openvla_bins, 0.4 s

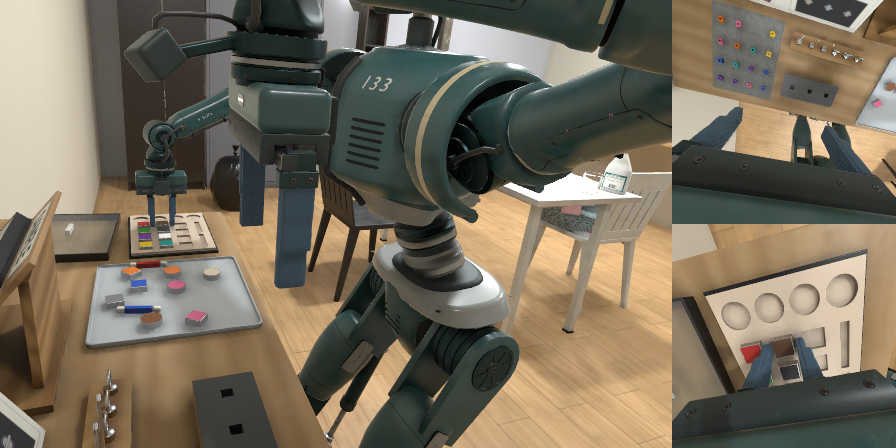R -422 -8 1160, -9 94 34, 92 -5 39, 33. L -54 11 383, -9 93 34, -37 -35 86, 110. Base. Camera 455, 9 -93 -34

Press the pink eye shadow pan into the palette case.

129 125 127 128 127 127 97 128 128 128 128 128 128 255 128 128 128
